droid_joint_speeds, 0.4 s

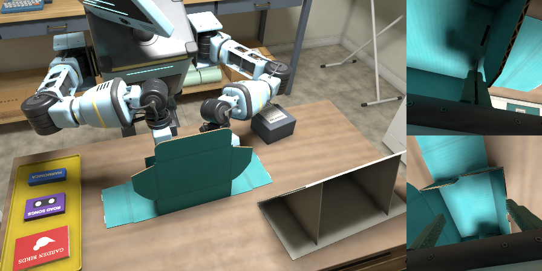R joints 132 19 -80 92 91 -98 -13, 540 -48 120, 12 3 -99, -99 7 -12, 110. L joints 121 31 -83 101 66 -87 70, 600 120 38, 41 0 -91, 0 100 -1, 2. Torso joints 281. Base. Camera 1186 -168 815, -68 25 -68, 34 94 1

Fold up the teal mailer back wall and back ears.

[-0.16, 0.30, -0.08, 0.38, -0.25, 0.10, 0.13, 0.00, 0.00, 0.01, 0.00, 0.00, 0.00, 0.00, 0.00, 1.00, 0.000, 0.000, 0.000, 0.000]
